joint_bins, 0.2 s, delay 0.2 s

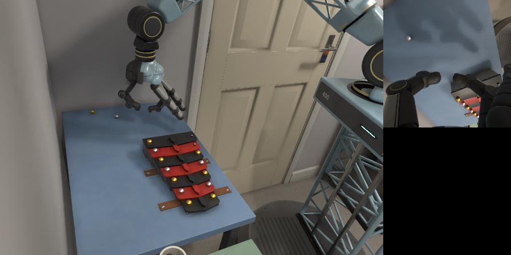R joints 47 57 53 97 -54 55 -140, 744 -139 96, -1 0 -100, -97 22 1, 24, tips 0 -25 158, 30 124 157, 0 22 160, -30 125 157. Torso joints 525. Camera 743 665 555, -17 -83 -54, -99 13 11

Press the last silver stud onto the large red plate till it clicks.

123 142 123 102 129 134 130 41 128 128 128 128 128 128 128 128 128 128 128 128 128
